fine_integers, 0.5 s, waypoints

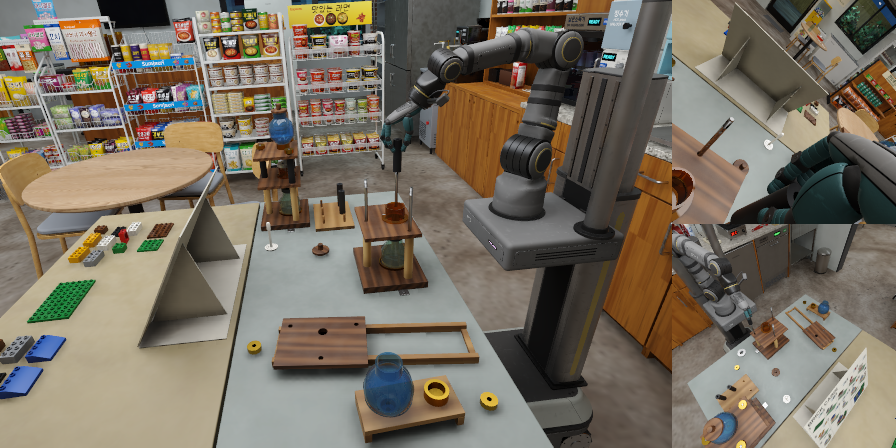R 412 11 321, 0 1 -100, 98 -21 0, 13, tips 13 26 104, 18 50 105, 3 53 105. Base. Camera 650 969 615, -6 -89 -46, -99 10 -5
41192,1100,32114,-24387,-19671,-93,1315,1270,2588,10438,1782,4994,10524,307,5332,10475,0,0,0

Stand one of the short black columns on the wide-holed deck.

41192,1100,24614,-24490,-19749,8,0,1298,3550,10154,1781,4449,10384,351,4971,10404,0,-30,-1
